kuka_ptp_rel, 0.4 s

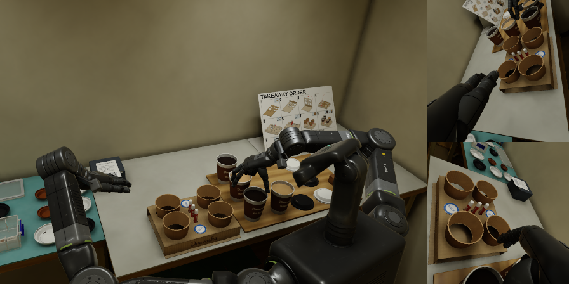R joints 114 48 -91 119 88 -62 32, 445 -91 157, 1 0 -100, 73 69 1, 96, tips 15 -12 123, 24 105 125, 6 106 126, -10 40 66, -21 39 60. L joints 98 63 -59 71 111 -98 -48, 501 398 220, 0 0 -100, -43 90 0, 30, tips 56 -104 75, 26 -143 96, 4 -153 102, -18 -145 97, -40 -123 85. Torso joints 223. Base. Camera -311 611 933, 70 -49 -51, -54 -84 7

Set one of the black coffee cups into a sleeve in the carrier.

R: PTP_REL {A1 -0.71, A2 3.13, A3 0.09, A4 0.72, A5 0.99, A6 0.21, A7 -3.28}
L: PTP_REL {A1 0.00, A2 -0.02, A3 0.00, A4 -0.05, A5 -0.01, A6 -0.01, A7 -0.02}
L: GRIP(29.2)
